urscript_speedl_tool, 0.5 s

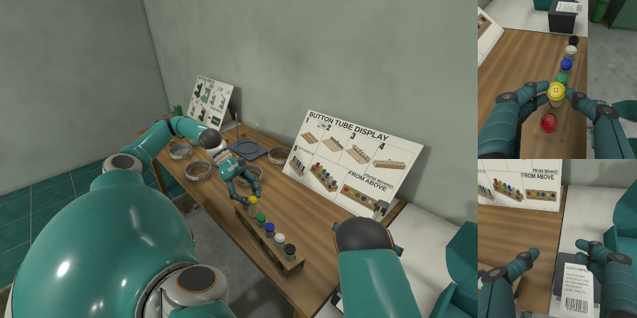R 260 455 306, 44 74 51, 76 -1 -65, 55, tips 0 -37 145, 12 36 147, -12 36 147. L 8 516 520, 52 71 -47, -69 4 -72, 22, tips 0 19 145, 12 -20 147, -12 -20 147. Base. Camera 646, -4 57 82, 100 6 0

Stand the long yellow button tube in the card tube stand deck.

speedl(in_tool([0.000, 0.000, 0.000, 0.00, 0.00, 0.00]), a=5) # right
rq_move(143) # right
set_thumb([0.000, 0.000, 0.000]) # right
set_index([0.000, 0.000, 0.000]) # right
set_middle([0.000, 0.000, 0.000]) # right
speedl(in_tool([-0.059, 0.004, 0.059, 0.00, 0.00, 0.00]), a=5) # left
rq_move(240) # left
set_thumb([0.000, 0.000, 0.000]) # left
set_index([0.000, 0.000, 0.000]) # left
set_middle([0.000, 0.000, 0.000]) # left
set_base([0.000, 0.000, 0.000])
